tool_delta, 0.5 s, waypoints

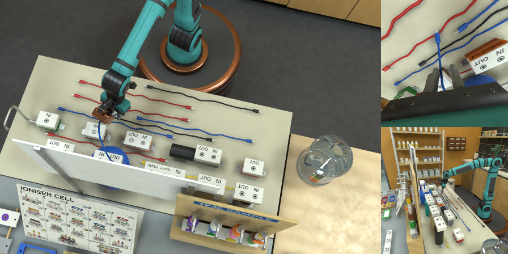R -218 1622 614, -11 98 -17, 84 -1 -55, 27. Base. Camera 2494, 5 94 33, 100 -5 0

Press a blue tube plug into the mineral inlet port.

R535505503503495505494 B500500500
